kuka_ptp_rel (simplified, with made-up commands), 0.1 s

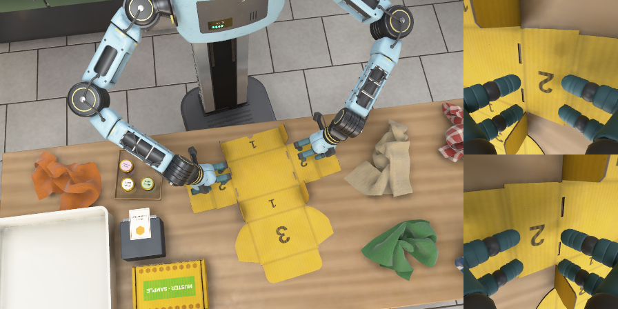R joints 58 53 -79 95 90 -60 -55, 468 -160 38, 0 43 -90, 0 90 43, 36, tips 19 -27 111, 19 26 111, -19 26 111, -19 -27 111. L joints 57 50 -79 96 88 -60 -51, 465 136 37, 0 -44 -90, -1 90 -44, 37, tips 18 27 111, 19 -26 111, -19 -26 111, -19 27 111. Torso joints 785. Base. Camera 863 -200 1411, -32 7 -94, 27 96 -2

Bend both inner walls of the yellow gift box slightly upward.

R: PTP_REL {A1 -0.89, A2 1.58, A3 0.74, A4 -2.14, A5 2.47, A6 -0.21, A7 -4.82}
R: GRIP(36.3)
L: PTP_REL {A1 -0.88, A2 1.74, A3 0.70, A4 -1.60, A5 1.85, A6 -0.21, A7 -3.92}
L: GRIP(36.4)
